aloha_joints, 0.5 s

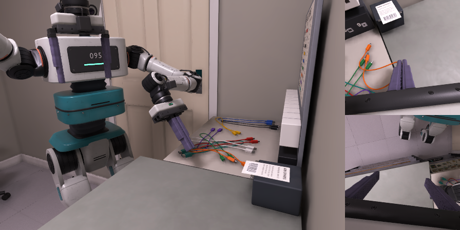R joints 131 36 -96 109 -53 97 -107, 351 -128 1133, 0 0 -100, 0 100 0, 128. L joints 63 30 -75 113 30 -91 77, 543 102 890, 63 4 -78, 6 -100 0, 2. Torso joints 350. Base. Camera 1013 -391 1193, -71 64 -27, 68 73 -4
[1.094, 0.525, -1.314, 1.965, 0.518, -1.594, 1.350, 0.01, 2.282, 0.630, -1.673, 1.899, -0.924, 1.689, -1.862, 1.00, 0.350, 0.000, 0.000, 0.000]

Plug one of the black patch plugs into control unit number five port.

[1.002, 0.419, -1.429, 1.934, 0.358, -1.592, 1.467, 0.00, 2.281, 0.631, -1.674, 1.901, -0.925, 1.687, -1.861, 1.00, 0.351, 0.000, 0.000, 0.000]
